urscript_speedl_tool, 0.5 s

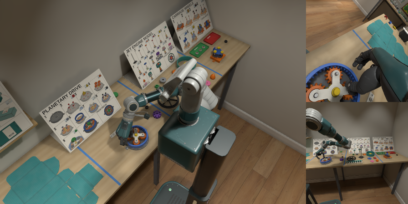R -143 1289 731, 1 100 0, -40 0 -92, 40, tips 22 16 125, 24 71 126, 6 71 125, -10 40 66, -21 39 60. Base. Camera 1351, 0 79 61, 100 0 0

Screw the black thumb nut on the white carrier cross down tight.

speedl(in_tool([-0.046, -0.052, 0.001, 0.00, 0.00, 0.00]), a=5)
rq_move(171)
set_thumb([-0.003, -0.002, -0.001])
set_index([0.000, 0.000, 0.000])
set_middle([0.000, 0.000, 0.000])
set_ring([0.000, 0.000, 0.000])
set_little([0.000, 0.000, 0.000])
set_base([0.000, 0.001, 0.004])
